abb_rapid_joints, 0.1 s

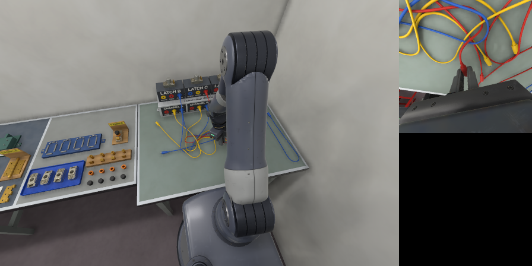R joints 4 44 103 -13 44 148, 412 -63 59, -18 -15 -97, 62 -78 0, 11. Torso joints 538. Base. Camera 12 139 753, 56 -12 -82, -20 -98 0
MoveAbsJ [4.4,44.4,102.5,-13.4,43.6,147.6], vmax, fine, tool0;
g_MoveTo 11.3;
Set_torso [537.9];
Set_base [0.0,0.0,0.0];

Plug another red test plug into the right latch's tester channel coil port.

MoveAbsJ [-2.4,44.9,99.7,-16.1,44.3,136.2], vmax, fine, tool0;
g_MoveTo 0.3;
Set_base [0.0,0.1,0.0];
